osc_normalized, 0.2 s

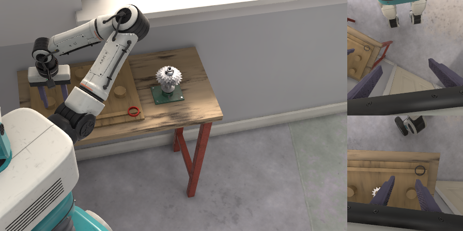R 302 -368 141, -1 -1 -100, 69 72 -1, 57. L 371 -37 394, 0 0 -100, 0 100 0, 128. Camera -546 211 1403, 32 -51 -80, -79 -61 7

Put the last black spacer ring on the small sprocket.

[0.096, 0.176, -0.136, -0.008, 0.006, 0.089, 0.12, 0.000, 0.000, 0.000, 0.000, 0.000, 0.000, -1.00]
